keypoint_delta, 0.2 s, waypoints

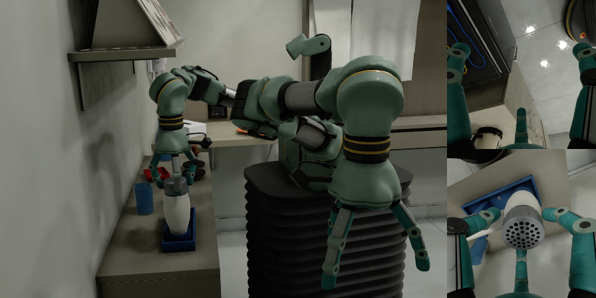R -136 377 1022, 0 100 1, -75 0 -67, 66, tips 0 -41 147, 35 21 146, -35 20 146. L 186 323 551, 0 100 0, -24 0 97, 142, tips 0 82 147, 71 -41 147, -71 -41 147. Base. Camera 545, -1 27 96, 100 4 0

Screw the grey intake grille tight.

R500500499502500505499500496t500500500i501501500m499500500 L500500500500500500500500500 B500500500
